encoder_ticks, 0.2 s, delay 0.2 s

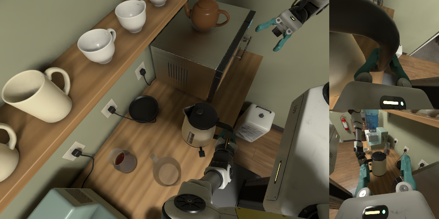R joints 18 38 -44 125 -114 -113 172, 312 -291 470, 41 89 -19, 89 -34 32, 72. L joints 27 89 25 120 -85 -37 145, 272 -51 180, 8 -91 -40, -100 -7 -5, 17. Torso joints 980. Camera 354 248 837, 29 -36 -89, -86 -51 -7
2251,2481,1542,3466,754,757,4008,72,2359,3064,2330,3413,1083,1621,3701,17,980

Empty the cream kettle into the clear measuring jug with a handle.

2251,2482,1542,3466,754,757,4008,72,2412,3001,2416,3554,1319,1632,3576,0,980
